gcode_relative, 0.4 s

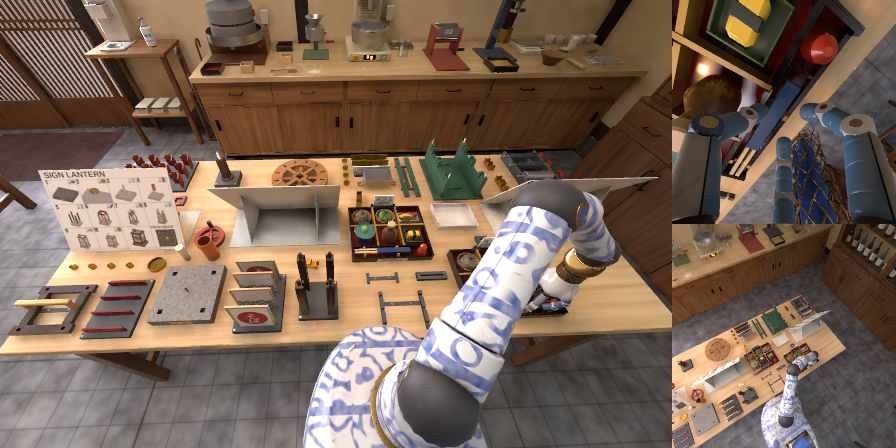R 317 -455 74, -7 0 -100, -100 -5 7, 39, tips 0 -28 147, 24 13 147, -24 14 147. Base. Camera 17 149 825, 63 -2 -77, -3 -100 0

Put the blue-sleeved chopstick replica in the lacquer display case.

G91 G1 X-0.4 Y-0.1 Z10.3 A0.0 B0.0 C0.0 S41.4
M100 (thumb) 0.0 -1.5 0.3
M100 (index) 2.3 1.3 0.1
M100 (middle) -1.9 1.1 0.0
